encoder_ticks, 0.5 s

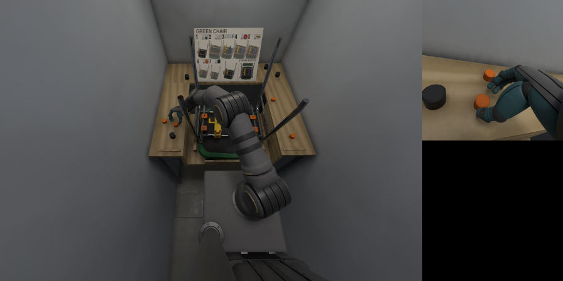R joints -25 57 4 74 57 41 -66, 480 361 172, -35 21 -91, 53 85 -1, 39, tips 13 14 104, 20 65 105, 5 65 105. Torso joints 500. Base. Head 0 62. Camera 3 158 833, 47 0 -88, 0 -100 0
1769,2694,2093,2891,2696,2509,1299,39,13,14,104,20,65,105,5,65,105,500,0,0,2048,2047,2753

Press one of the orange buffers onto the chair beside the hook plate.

1771,2714,2105,2895,2705,2488,1278,26,13,20,104,20,57,105,5,59,105,500,0,0,2048,2047,2753
